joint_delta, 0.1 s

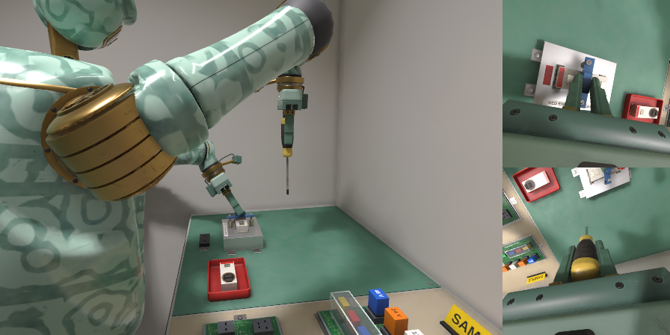R joints 130 9 -111 65 -89 109 -125, 555 -57 309, -4 3 -100, 65 76 -1, 29. L joints 67 44 -67 113 87 -76 -126, 509 98 90, 29 -47 -83, -55 -80 26, 14. Torso joints 281. Base. Camera -21 -577 388, 64 74 -19, 75 -66 -3

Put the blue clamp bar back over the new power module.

R500500500500500500500471 L500500500498500501499498 B500500500
